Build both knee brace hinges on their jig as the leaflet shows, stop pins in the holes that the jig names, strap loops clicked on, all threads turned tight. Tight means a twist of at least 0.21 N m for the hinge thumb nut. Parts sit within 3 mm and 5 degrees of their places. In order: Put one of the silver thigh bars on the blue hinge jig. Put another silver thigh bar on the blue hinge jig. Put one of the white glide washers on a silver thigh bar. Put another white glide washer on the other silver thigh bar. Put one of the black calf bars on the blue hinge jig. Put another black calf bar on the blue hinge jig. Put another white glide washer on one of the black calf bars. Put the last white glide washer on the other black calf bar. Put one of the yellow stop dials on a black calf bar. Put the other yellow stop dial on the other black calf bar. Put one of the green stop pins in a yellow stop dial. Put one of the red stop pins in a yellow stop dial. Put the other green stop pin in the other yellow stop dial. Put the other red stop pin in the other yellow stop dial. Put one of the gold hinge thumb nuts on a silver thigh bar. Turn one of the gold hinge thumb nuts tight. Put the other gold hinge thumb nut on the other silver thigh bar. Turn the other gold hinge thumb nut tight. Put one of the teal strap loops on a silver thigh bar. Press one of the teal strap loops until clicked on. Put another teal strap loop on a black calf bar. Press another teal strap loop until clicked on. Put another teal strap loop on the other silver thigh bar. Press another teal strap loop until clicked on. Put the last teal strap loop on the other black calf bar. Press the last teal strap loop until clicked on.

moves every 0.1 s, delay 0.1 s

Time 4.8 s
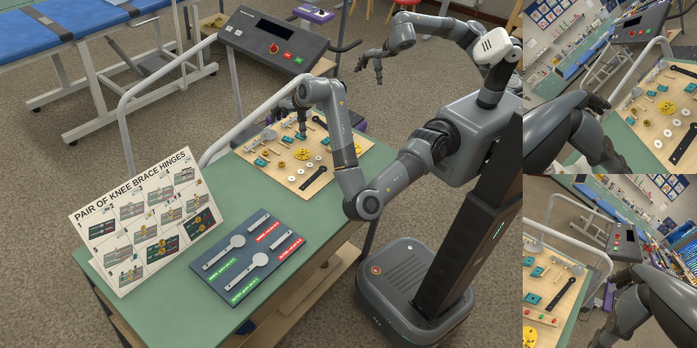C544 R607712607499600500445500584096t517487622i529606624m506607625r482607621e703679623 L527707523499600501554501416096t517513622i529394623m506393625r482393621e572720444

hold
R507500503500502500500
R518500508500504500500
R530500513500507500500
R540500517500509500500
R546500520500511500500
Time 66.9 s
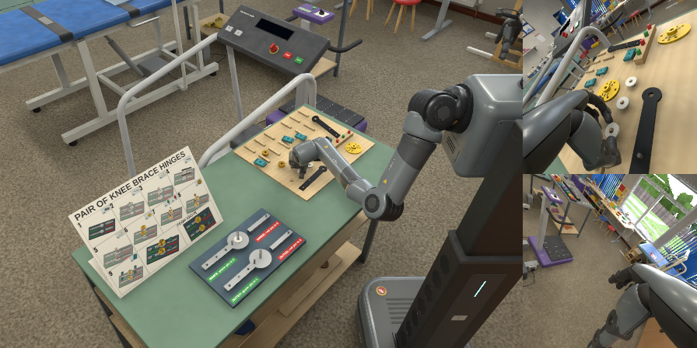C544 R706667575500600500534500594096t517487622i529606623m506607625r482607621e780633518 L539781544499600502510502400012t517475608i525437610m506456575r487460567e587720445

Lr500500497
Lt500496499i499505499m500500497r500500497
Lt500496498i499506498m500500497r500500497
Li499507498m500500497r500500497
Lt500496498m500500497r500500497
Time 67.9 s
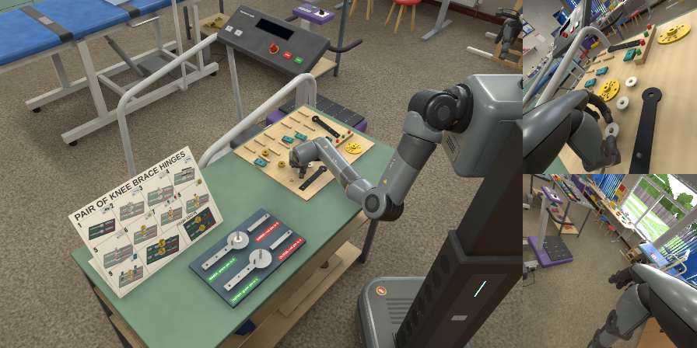C544 R706667575500600500534500594096t517487622i529606623m506607625r482607621e780634518 L539781544499600502510502400011t517474608i525436610m506456566r487459558e587719445

L497468492e498494489
L493462482500499500500m500499499r500499499
L488468467500498499500
L482477454500497499500
L479488446500497500500
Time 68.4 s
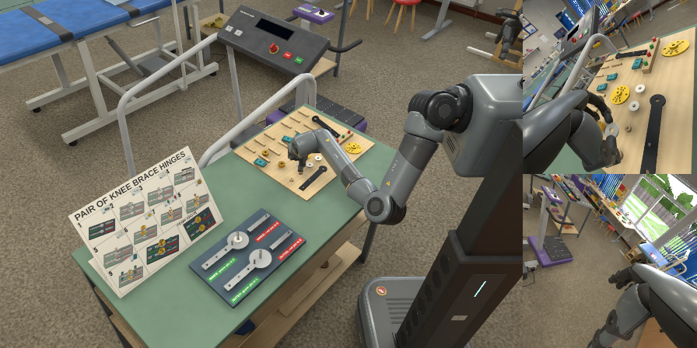C544 R706667575500600500534500594096t517487622i529606623m506607625r482607621e780634518 L536765536499600502511502401011t517473608i525436610m506455564r487458557e586715437

L478496444500496500500
L478499444500495500500
L479500444500495500500e513485478
L479500444500495500500e512486482
L479500444500495499500e509486484
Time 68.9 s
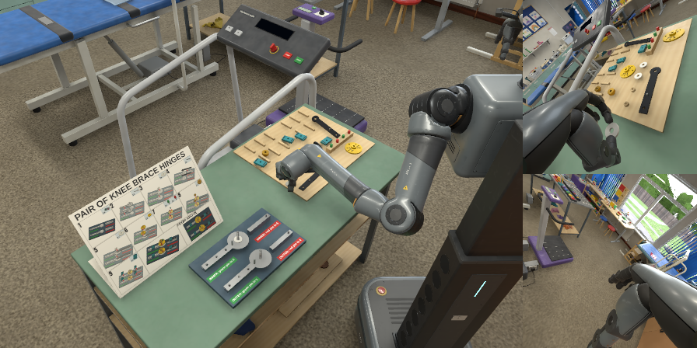C544 R706667575500600500534500594096t517487622i529606623m506607625r482607621e780634518 L524762506499600502519502402011t517473608i525436610m506455564r486458557e592705420

L478499443499495500500e511495492
L478500443499495500500e511501497
L478500444500495500500e507501499
L478500444500495500500e503503502
L479500444499495500500e498499500
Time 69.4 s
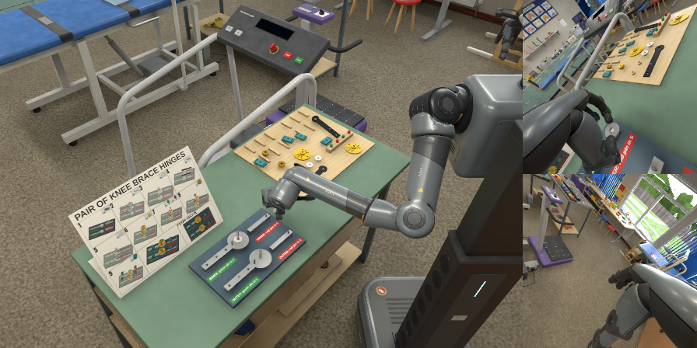C544 R706666575500600500534500594096t517487622i529606623m506607625r482607621e780634518 L511762474499600502528502404011t517473608i525436610m506455564r486458557e597702416

L480501446499496500500
L481501451499497500500
L484502457500497500500
L488504469
L492505480499499500500
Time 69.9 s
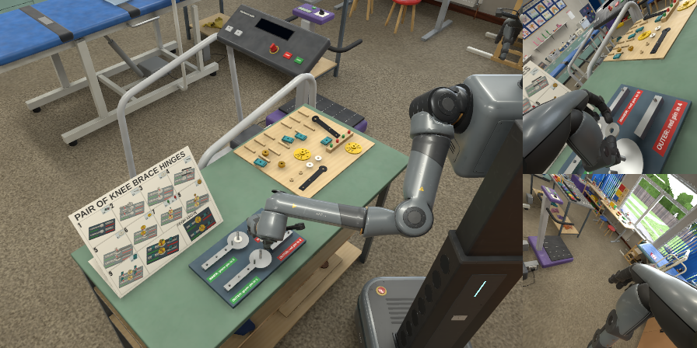C544 R706666575500600500534500594096t517487622i529606623m506607625r482607621e780634518 L500763446499600502535502406011t517473608i525436610m506455564r486458557e593699415

L497504491
hold
L500500500
L500500500
hold
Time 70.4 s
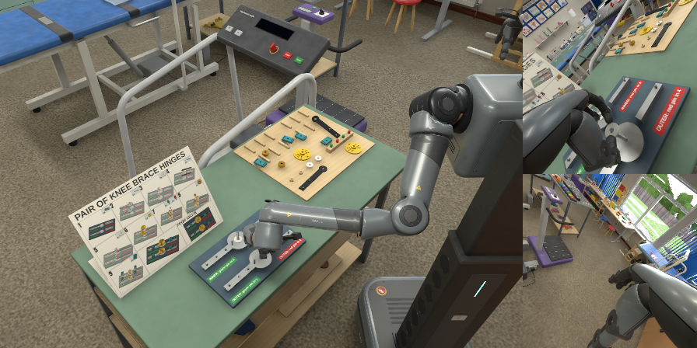C544 R706667575500600500534500594096t517487622i529606623m506607625r482607621e780634518 L498764441499600501536502407011t517473608i525436610m506455564r486458557e591699416

L500502500
L500503499
L500504499
L500505500
L500506500
L500506500
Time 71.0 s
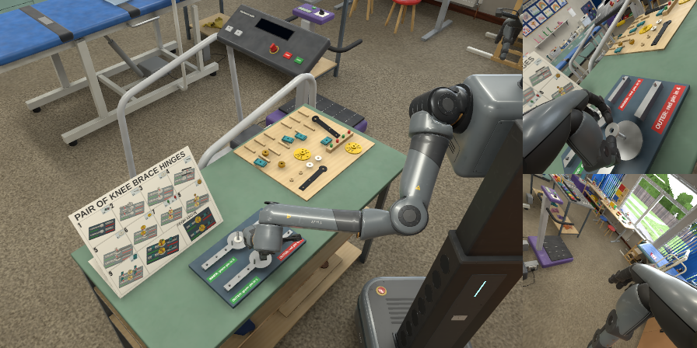C544 R706666575500600500534500594096t517487622i529606623m506607625r482607621e780634518 L498766441499600501536502407011t517473608i525436610m506455564r486458557e591699416

L500506500
L500505500
L500505500
L501505500
L501506500
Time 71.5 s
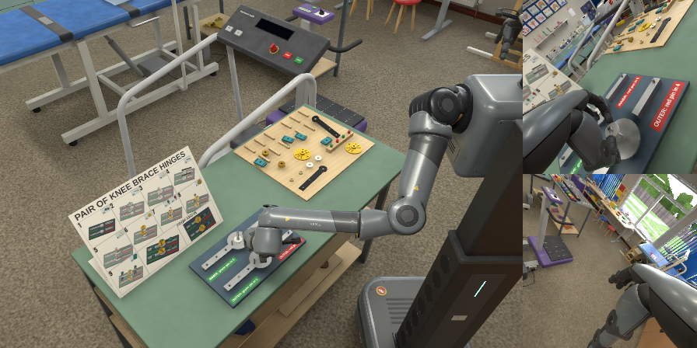C544 R706667575500600500534500594096t517487622i529606623m506607625r482607621e780634518 L498769441499600501536502407011t517473608i525436610m506455564r486458557e590700417

L500506500
L499505500
L500505500
L500506500
L500506500
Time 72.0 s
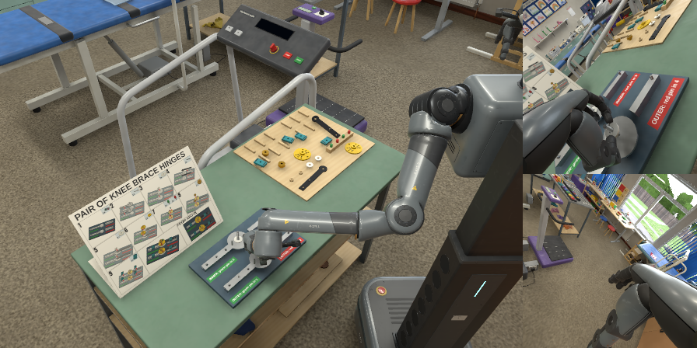C544 R706667575500600500534500594096t517487622i529606623m506607625r482607621e780634518 L498772441499600501536502407011t517473608i525436610m506455564r486458557e590701418

L500505500
L500505500
L500505500
L500505500
L500505500
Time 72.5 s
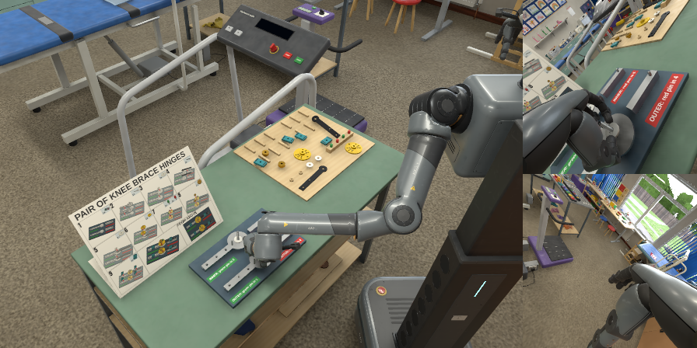C544 R706667575500600500534500594096t517487622i529606623m506607625r482607621e780634518 L498776441499600501536502407011t517473608i525436610m506455564r486458557e589702419

L500504500
hold
hold
L500500500t501497499i500505497
L500499500t500499500i500501500
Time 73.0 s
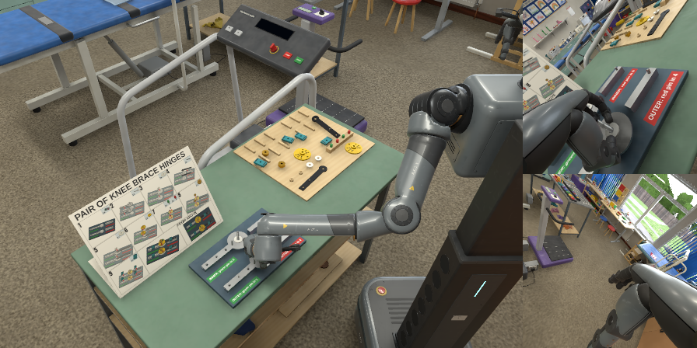C544 R706667575500600500534500594096t517487622i529606623m506607625r482607621e780634518 L498777441499600501536502407011t517474608i525436610m506455564r486458557e588703420

Lt500501500i500499500
L500498500t500502500i500498500
Lt500503500i500497500
L500497500t500507500i501492500m500501505r500501504
L500488500i501492499m500501507r500501505
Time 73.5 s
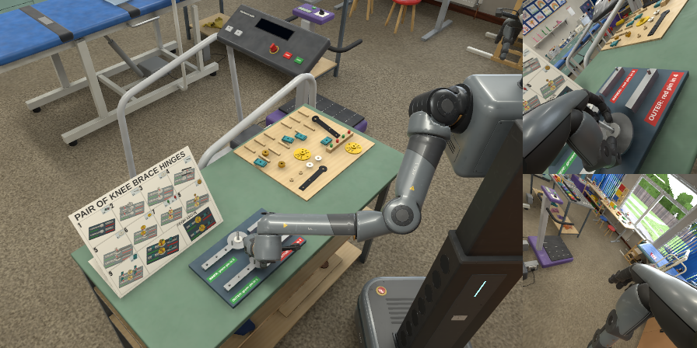C544 R706667575500600500534500594096t517487622i529606623m506607625r482607621e780634518 L498776441499600501536502407014t517475608i526435610m506455564r486458557e589703420

L501476501t500503499m500501507r500500506
L503467508501501500500m500500506r500501505
L507465518501502499500r500501505
L515477536501505499500
L521491552502507499500m500500501
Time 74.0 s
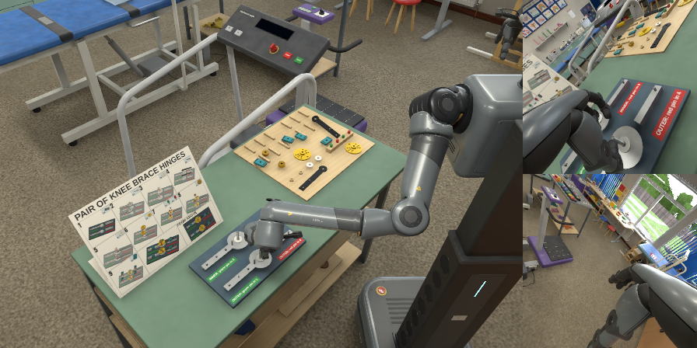C544 R706666575500600500534500594096t517487622i529606623m506607625r482607621e780634519 L500763445499600502535502406022t517481607i526427609m506457574r487459565e592699415

L523500559502509499500
L524503561502510498500
L524504560503510498500
L524504559503511498500
L524504559503511499500
